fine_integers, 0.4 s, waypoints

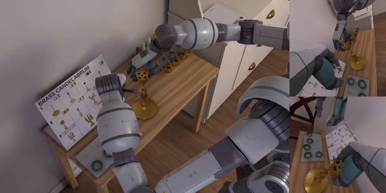R 670 92 231, -1 0 -100, 58 81 0, 51, tips 21 21 153, 29 93 155, 5 91 154. L 616 291 308, 0 -1 -100, -65 76 0, 44, tips 21 -26 153, 30 -90 154, 6 -90 154. Base. Camera -68 888 1485, 41 -45 -79, -75 -67 -1
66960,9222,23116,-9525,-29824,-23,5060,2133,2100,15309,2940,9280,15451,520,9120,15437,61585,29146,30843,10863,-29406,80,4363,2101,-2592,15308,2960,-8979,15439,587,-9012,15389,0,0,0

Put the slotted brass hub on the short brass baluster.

65422,10051,23224,-9434,-29563,76,3586,2334,4675,14794,2902,7384,15056,567,8243,15219,61578,29122,30852,10862,-29407,82,4389,2086,-2604,15307,2957,-8974,15441,589,-9007,15385,5,-2,2
